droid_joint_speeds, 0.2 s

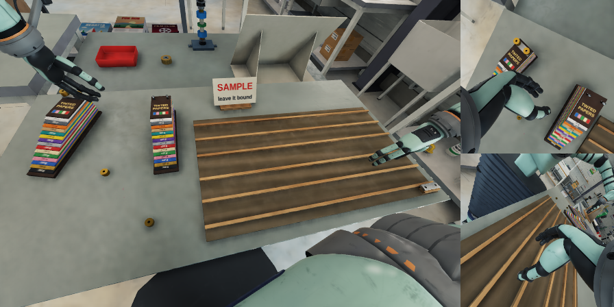R joints -52 69 63 94 -99 126 34, 187 -568 73, 1 0 -100, 18 98 0, 70, tips 13 -2 104, 18 81 105, 3 80 105. L joints 127 46 -118 68 -64 80 -110, 608 88 148, -27 -67 -69, -40 -57 72, 30, tips 13 -18 104, 20 -60 106, 5 -61 105. Torso joints 176. Base. Head -26 46. Camera 173 -37 428, 46 -30 -84, -42 -90 9

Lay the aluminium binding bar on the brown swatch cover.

[-0.28, -0.04, 0.02, -0.71, -0.27, 0.40, -1.01, 0.13, 0.000, 0.000, 0.000, 0.000, 0.000, 0.000, 0.000, 0.000, 0.000, 0.03, 0.01, 0.00, 0.00, 0.00, 0.02, 0.00, 0.63, 0.000, 0.000, 0.000, 0.000, 0.000, 0.000, 0.000, 0.000, 0.000, -0.007, 0.000, 0.000, 0.00, 0.00, 0.00]
